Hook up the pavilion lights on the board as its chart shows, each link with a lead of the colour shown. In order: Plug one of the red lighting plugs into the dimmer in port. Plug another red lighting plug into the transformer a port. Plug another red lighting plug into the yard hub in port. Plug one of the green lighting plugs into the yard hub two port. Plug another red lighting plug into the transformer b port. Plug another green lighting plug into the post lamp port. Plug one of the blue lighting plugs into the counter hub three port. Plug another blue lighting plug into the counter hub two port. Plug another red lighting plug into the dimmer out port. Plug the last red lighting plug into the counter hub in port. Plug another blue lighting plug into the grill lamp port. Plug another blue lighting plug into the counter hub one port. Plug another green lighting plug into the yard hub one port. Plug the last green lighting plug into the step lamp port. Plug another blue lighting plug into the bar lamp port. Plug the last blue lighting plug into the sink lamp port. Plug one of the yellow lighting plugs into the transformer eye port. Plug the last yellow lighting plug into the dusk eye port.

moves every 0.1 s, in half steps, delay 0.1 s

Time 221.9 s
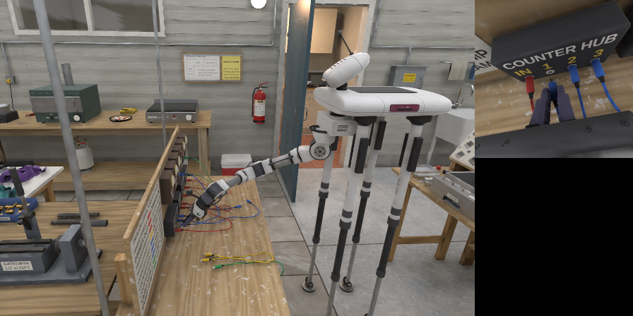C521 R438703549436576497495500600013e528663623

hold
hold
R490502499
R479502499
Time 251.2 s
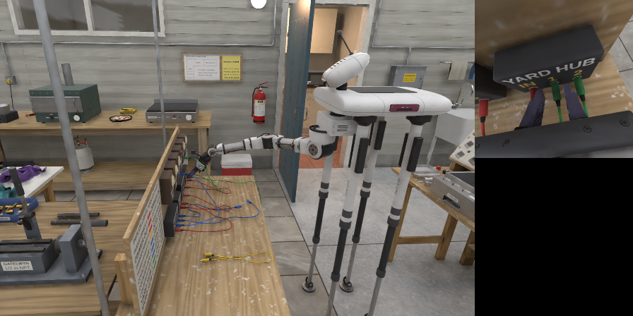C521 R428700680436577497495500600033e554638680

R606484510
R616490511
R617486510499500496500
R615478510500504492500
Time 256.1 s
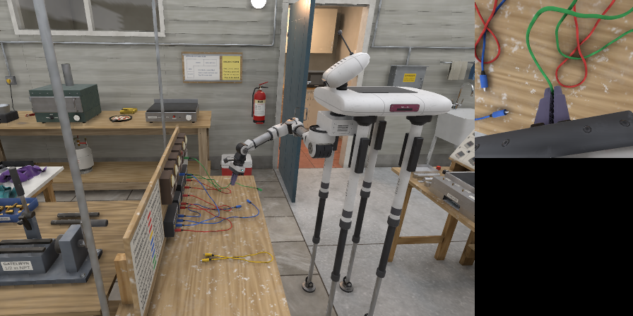C521 R494707652476596484447500585004e585621697

R489534449500492500529
R494518472
hold
R500500500
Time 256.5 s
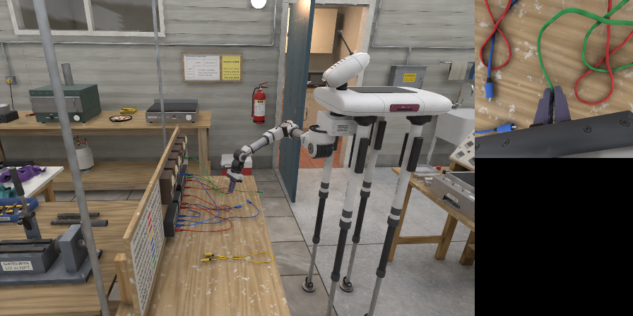C521 R492711645476596483444500583019e579624696

hold
hold
hold
hold
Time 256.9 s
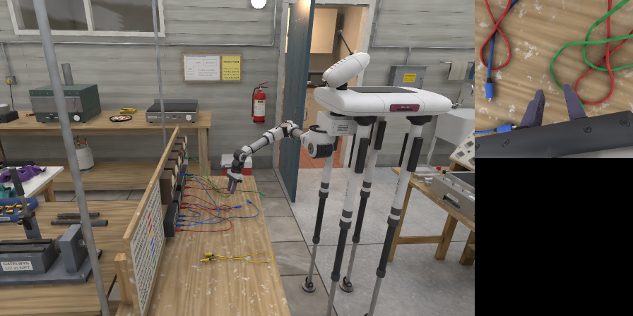C521 R492711645476596483444500583033e579624696

hold
hold
R516480507500504500500
R535460515500512500500
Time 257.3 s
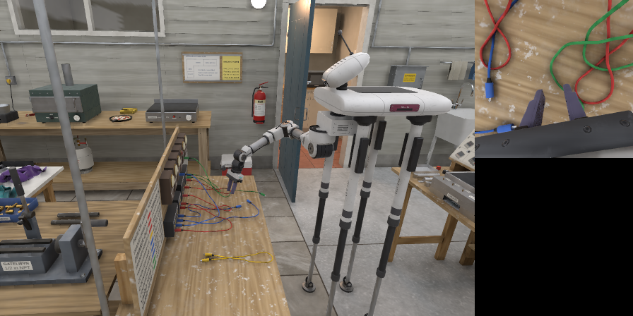C521 R493710645476596483444500583033e581623696

R564462530500522500500
R586478538500530500500e595478518
R599494545500536500500
R601498546500536500500
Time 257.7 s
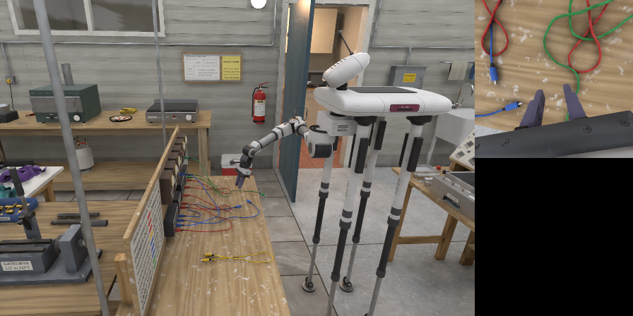C521 R509704653472596489462500593033e599618700

R599500545499534499500
R593502542499534499500
R578504535499528499500
R558506527501520499500
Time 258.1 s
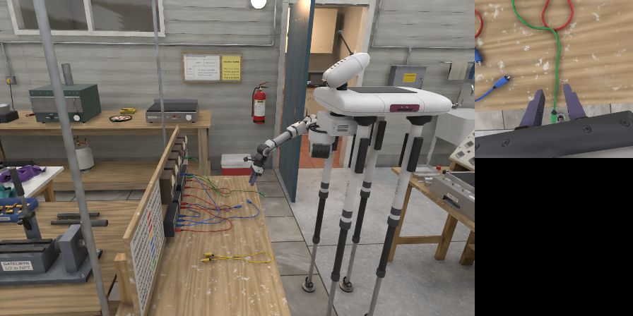C521 R528705661471595495485500599033e620615699

R531504514501510499500
hold
hold
hold
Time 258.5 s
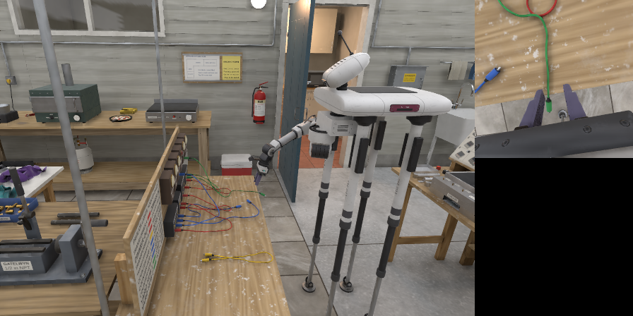C521 R532705663471596497489500599033e625614698

R489518494500512500485
R476536487500524500500
R469548483499528499500
R472550486500526500500
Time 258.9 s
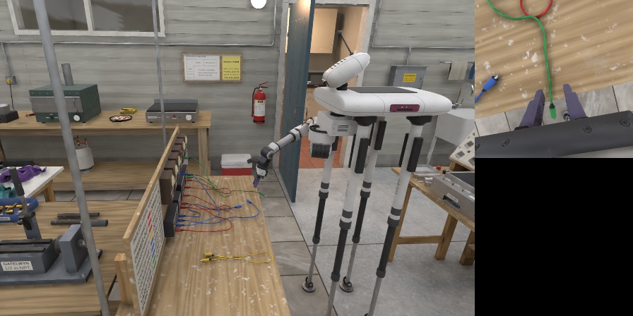C521 R528711661471596501502500600026e618621700

R484546490500516500500
R496536496
R500520500
hold
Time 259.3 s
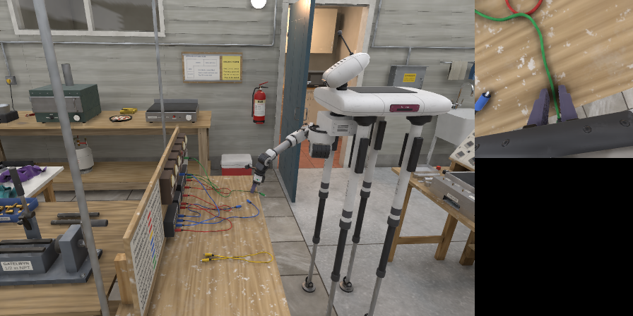C521 R526718660471596503509500600018e615628700

hold
hold
R500504500500500500483
hold
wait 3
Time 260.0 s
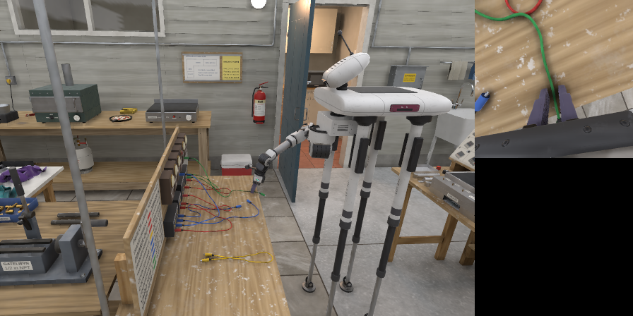C521 R526718660471596504510499600007e615628700

hold
hold
hold
hold
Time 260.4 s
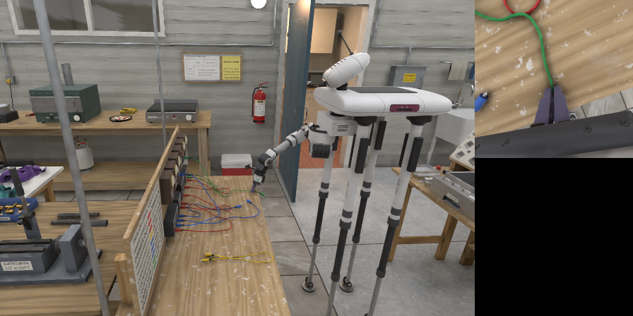C521 R526718660471596504510499600004e615628700

R494482497497494500500
R489462500497486500500
R476460513500468500500
R466474520501452501500
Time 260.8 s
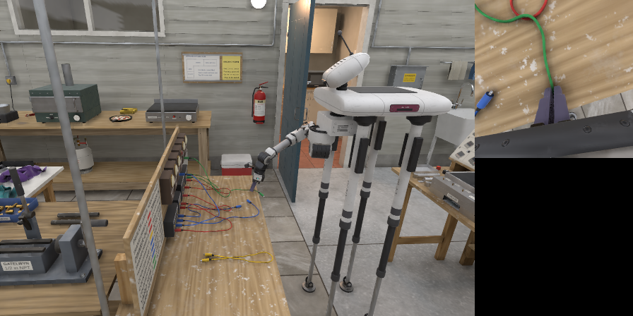C521 R524713660471596501503500600004e614623700

R460484526501444501500
R460488526499442501500
R462492524499442501500
R463498526501442501500
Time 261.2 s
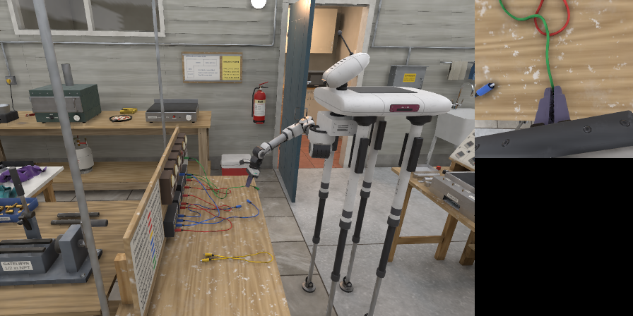C521 R517710665473596489464501593004e609617700

R466504526501440501500
R468508527501440501500
R469514526501440501500
R470518524501442501500
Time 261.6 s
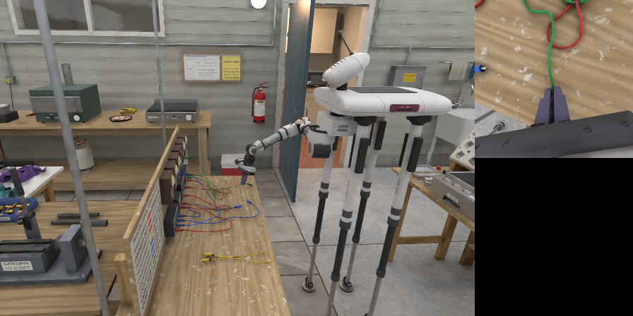C521 R510711671480596479429501570004e602622700

R472520526501442501500
R475520526503446500500
R480516520503456500500
R486512514501468501528
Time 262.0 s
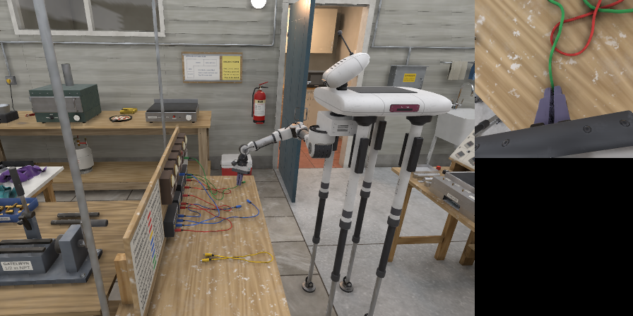C521 R504715676489596472407500537004e593629699

R492506509500482500500
hold
hold
hold
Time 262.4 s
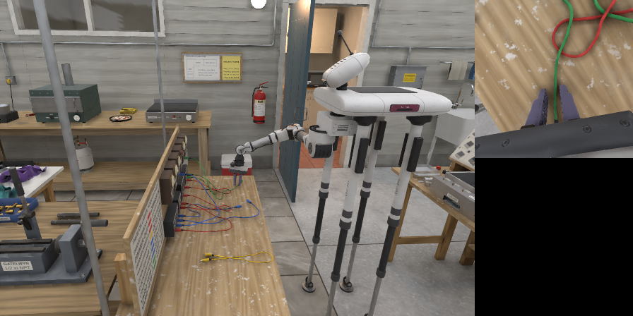C521 R503716677493595471404501526032e591630699

hold
hold
hold
R500472500500504500500
R500446500499512501500
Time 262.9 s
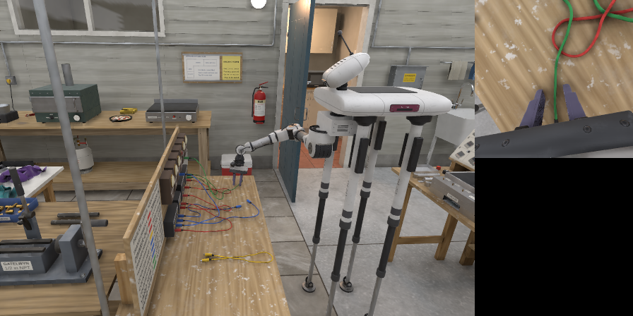C521 R503715677493595471404501527032e592629699

R499440501497530503500
R497458500494548503500
R496474501492558503500
R496486501492560503500
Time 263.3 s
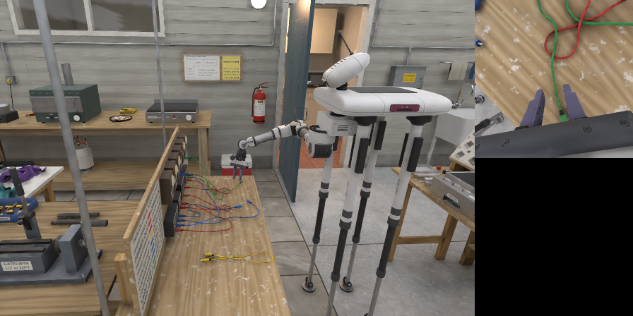C521 R502705677482594472416500555032e598623700

R497494503493562504500
R497496503494562506500e530484501
R497498503494560508500
R496500504496560507500
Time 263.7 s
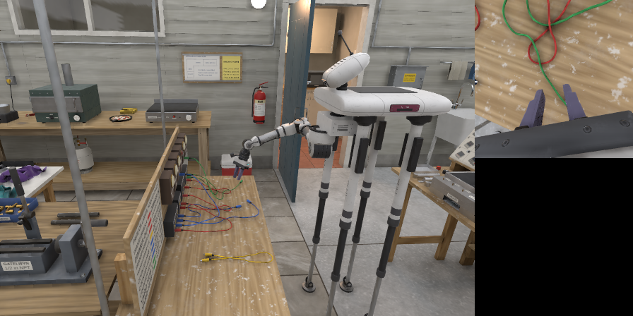C521 R501704678467592480447500585032e604619700

R496500504496560507500
R499498504496560507500e510478499
R500500506496560507500
R500500506497560506500
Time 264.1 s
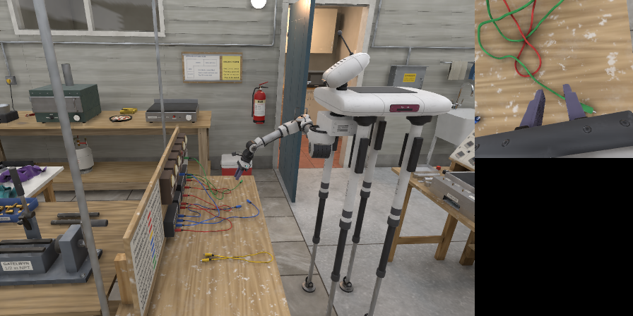C521 R501704679457590495488500599032e606615700

R500500506499560507500
R500500506500562506500
R501500507501562507500
R503502508501562507500
